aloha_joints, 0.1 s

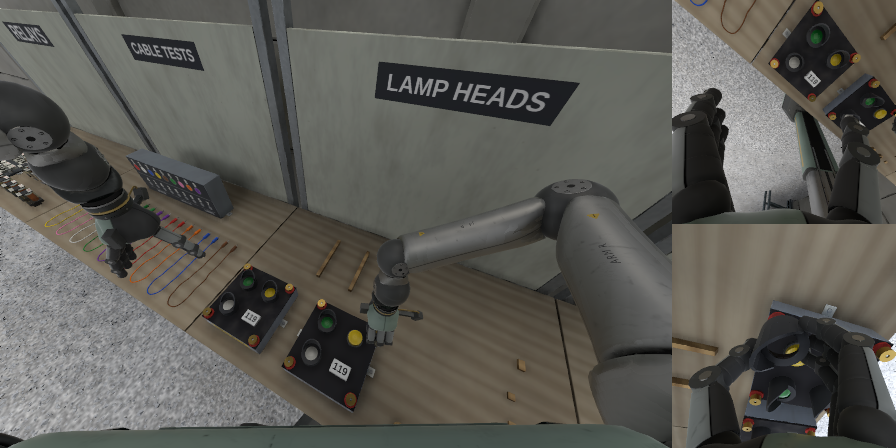R joints 87 28 -118 121 -65 -17 5, 365 -121 126, 0 0 -100, -99 10 0, 52, tips 0 -36 145, 23 24 146, 0 34 147, -23 25 147. L joints 149 63 -142 121 -81 22 -122, 425 381 390, -1 0 -100, 17 -98 0, 126, tips 0 76 145, 23 -74 147, 0 -74 147, -23 -74 147. Torso joints 924. Base. Camera 136 0 801, 69 -1 -73, -1 -100 0
[2.602, 1.099, -2.480, 2.105, -1.416, 0.381, -2.132, 1.00, 0.000, 0.076, 0.145, 0.023, -0.074, 0.147, 0.000, -0.074, 0.147, -0.023, -0.074, 0.147, 1.517, 0.494, -2.065, 2.111, -1.139, -0.299, 0.094, 0.41, 0.000, -0.036, 0.145, 0.023, 0.024, 0.146, 0.000, 0.034, 0.147, -0.023, 0.025, 0.147, 0.924, 0.000, 0.000, 0.000]

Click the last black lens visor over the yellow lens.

[2.604, 1.099, -2.479, 2.106, -1.418, 0.383, -2.132, 1.00, 0.000, 0.076, 0.145, 0.023, -0.074, 0.147, 0.000, -0.074, 0.147, -0.023, -0.074, 0.147, 1.527, 0.347, -2.047, 2.095, -1.151, -0.273, 0.002, 0.29, 0.000, -0.014, 0.139, 0.023, 0.012, 0.143, 0.000, 0.022, 0.145, -0.023, 0.012, 0.143, 0.923, 0.000, 0.000, 0.000]
